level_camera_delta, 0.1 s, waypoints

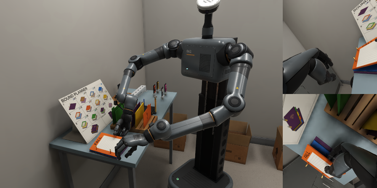R -173 581 902, -43 27 -86, 7 96 26, 17, tips 17 31 123, 25 65 124, 6 64 125, -13 40 66. L -112 561 710, -50 86 -4, 83 50 27, 26, tips 17 -26 124, 25 -68 125, 6 -68 125, -14 -68 121. Base. Camera 639, -2 35 94, 100 5 0

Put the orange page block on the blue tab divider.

R504502508525500488497t500500500i500496500m500498499r500501499 L501500500501500500499t500500500i500500500m500500500r500500500 B500500501
